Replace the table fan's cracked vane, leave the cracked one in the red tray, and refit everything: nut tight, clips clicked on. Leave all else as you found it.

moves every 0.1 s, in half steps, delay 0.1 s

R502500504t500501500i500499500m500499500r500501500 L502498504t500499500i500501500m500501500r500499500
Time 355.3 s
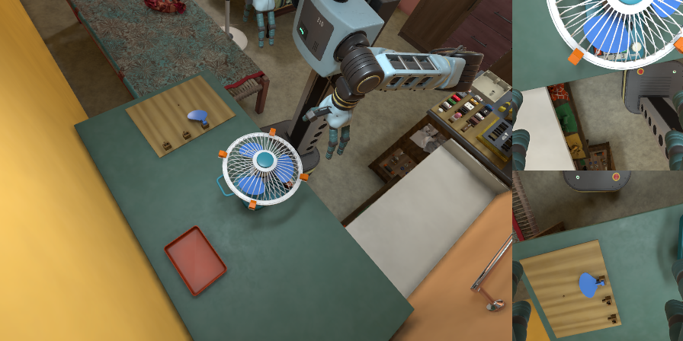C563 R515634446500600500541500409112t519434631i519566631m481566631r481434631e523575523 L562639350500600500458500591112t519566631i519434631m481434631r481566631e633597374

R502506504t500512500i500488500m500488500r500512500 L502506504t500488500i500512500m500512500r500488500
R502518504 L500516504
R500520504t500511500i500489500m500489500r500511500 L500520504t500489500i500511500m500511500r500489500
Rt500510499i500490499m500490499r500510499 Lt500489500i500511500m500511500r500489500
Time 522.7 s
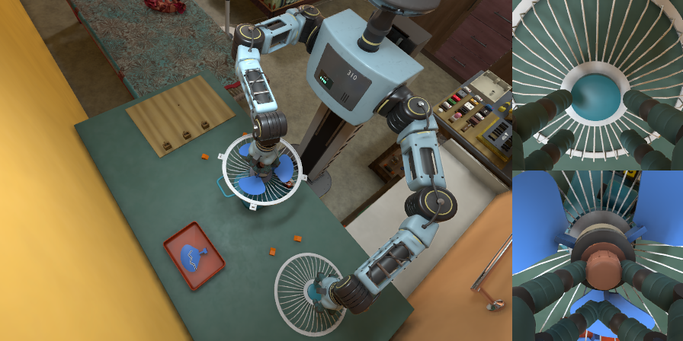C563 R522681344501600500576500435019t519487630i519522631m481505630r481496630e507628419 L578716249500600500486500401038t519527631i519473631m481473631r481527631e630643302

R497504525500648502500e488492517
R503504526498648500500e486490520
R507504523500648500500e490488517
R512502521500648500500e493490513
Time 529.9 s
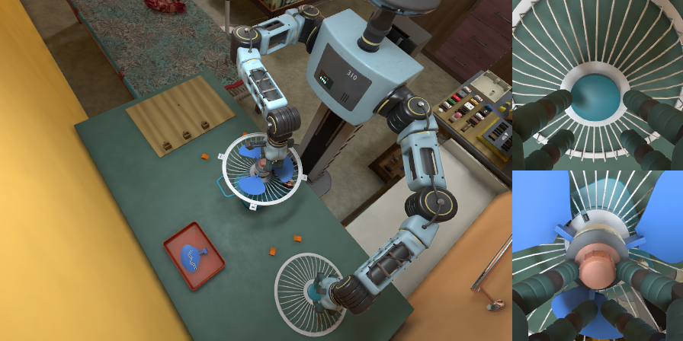C563 R531680347500600500483500599026t518479631i519521631m481510631r481493631e506630420 L578716249500600500486500401038t519527631i519473631m481473631r481527631e630643302

Rt500505499i500492498m500493497r500508497
Rt500518493i500472488m500475485r500525484
Rt500504500i500501500m500496500r500501500
Rt500510497i500484494m500484492r500516491
Rt500521490i500467482m500468478r500532477
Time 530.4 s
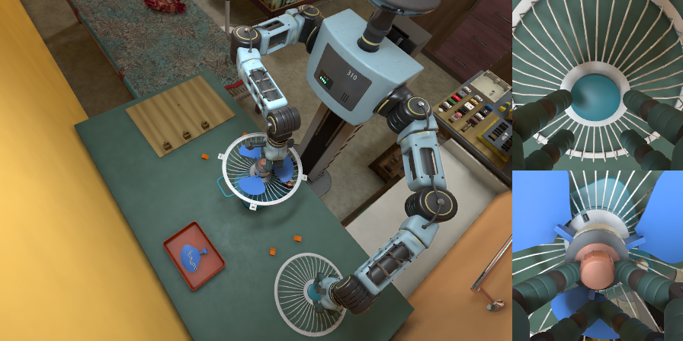C563 R531680347501600500483500599022t518481631i519519631m481507631r481495631e506630420 L578716249500600500486500401038t519527631i519473631m481473631r481527631e630643302

R500500504500508502500t500531482i500455467m500458461r500542460
R500500496500550502500m500459463
R499498488500596500500m500459462r500542460e513492487
R494498485500630500500i500456468r500541461
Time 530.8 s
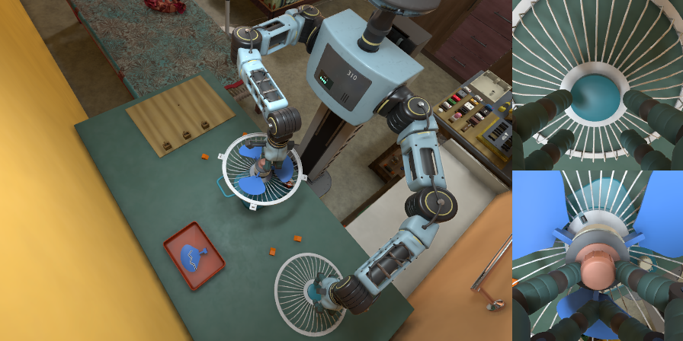C563 R531681346500600500500500600019t518483630i519518630m481506630r481497630e506630419 L578717249500600500486500401038t519527631i519473631m481473631r481527631e630643302

R490498483500642500500
R486498485500646500500
R483498490498646500500e507498491
R481498494498646502500e506492495
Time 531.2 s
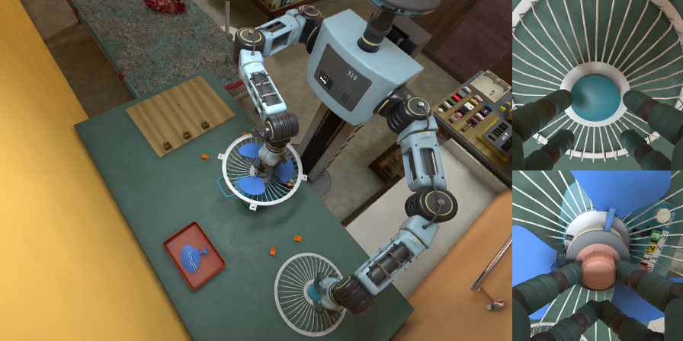C563 R529681343501600501575499566019t518483630i519518630m481506630r481497630e508630417 L578716249500600500486500401038t519527631i519473631m481473631r481527631e630643302

R480498498500646502500e504494498
R478498502500646500500e500498500
R479498506500644500500e497496506
R479498512500646500500e494496505
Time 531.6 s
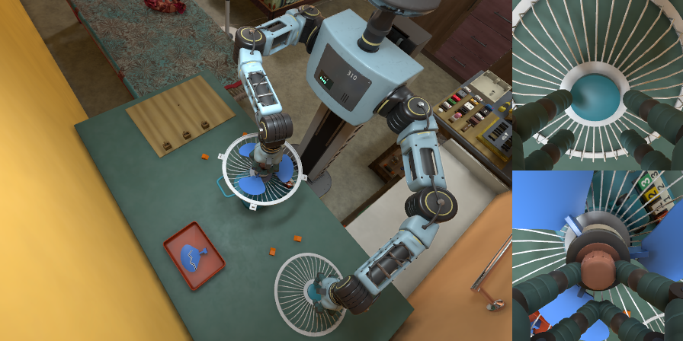C563 R526681342501600500599499483019t518483630i519518630m481506630r481497630e508629417 L578716249500600500486500401038t519527631i519473631m481473631r481527631e630643302

R482498516500646502500e491494513
R484498520500646502500e489494513
R488498523500646502500e488492517
R493498525500646500500e488492517
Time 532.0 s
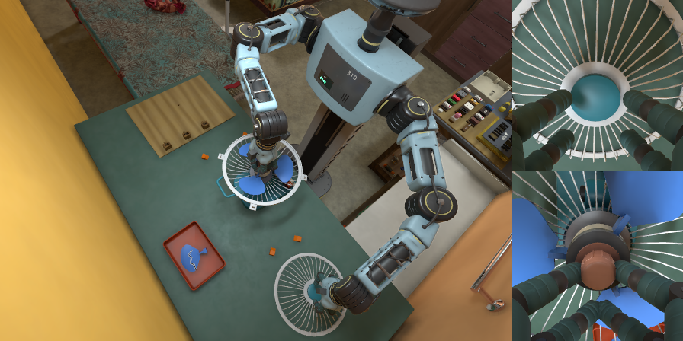C563 R522681344500600500549500413019t518483630i519518630m481506630r481497630e506628420 L578716249500600500486500401038t519527631i519473631m481473631r481527631e630643302

R499498524500646500500e490492515
R503498526500646500500e491490513
R507498523500646500500e493492511
R512498521500646500500e495490511
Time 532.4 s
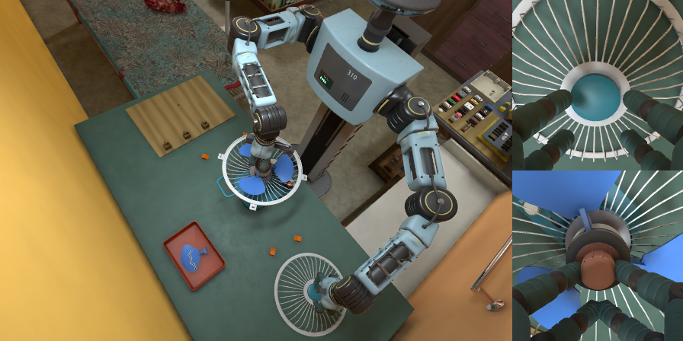C563 R522681348499600500463499407019t518483630i519518630m481506630r481497630e504626423 L578716249500600500486500401038t519527631i519473631m481473631r481527631e630643302

R516498518500646498500e497488508
R518498514500646498500e500486504
R521498510500646500500e504488500
R523498506500646500500e507488493
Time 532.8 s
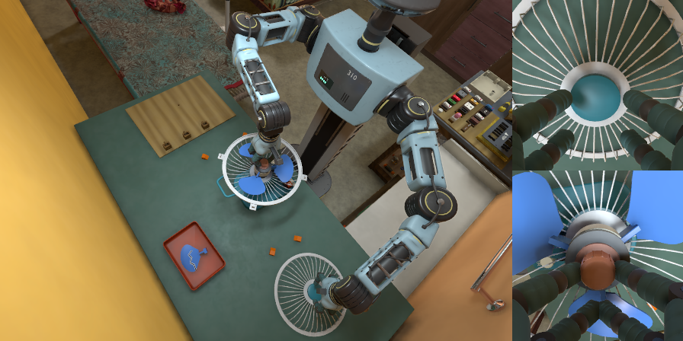C563 R525681351500600500405500470019t518483630i519518630m481506630r481497630e503624425 L578716249500600500486500401038t519527631i519473631m481473631r481527631e630643302

R522498502500646500500e511488489
R520498496500646500500e513486489
R517498492500638500500e515488486
R511498495500598500500t501529484i499456467
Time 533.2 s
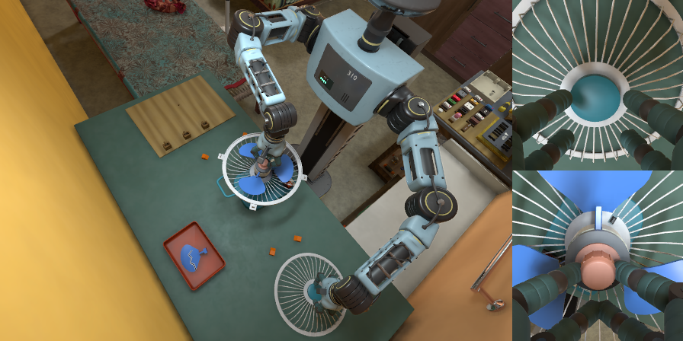C563 R529681350500600501416499554019t518483630i519518630m481506630r481497630e504621424 L578717249500600500486500401038t519527631i519473631m481473631r481527631e630643302

hold
hold
R500498504498504500500
hold
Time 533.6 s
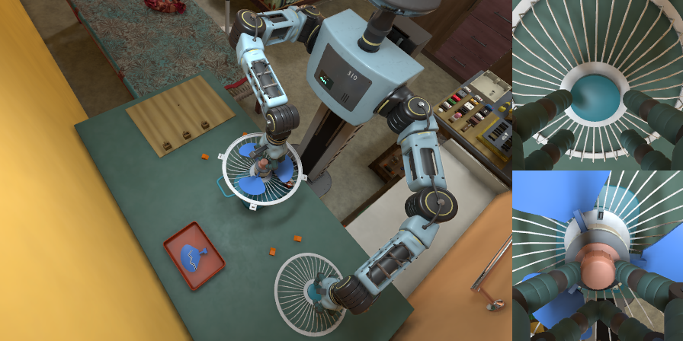C563 R530681349500600501438499578019t518483630i519518630m481506630r481497630e506620422 L578717249500600500486500401038t519527631i519473631m481473631r481527631e630643302

hold
Rt500523489i499464478m500466474r500534473
Rt500508497i500486495m500487493r500513493
Rt500499500i500501500m500501500r500499500
Rt500497500i500503500m500503500r500497500
Rt500496500i500505500m500505500r500495500
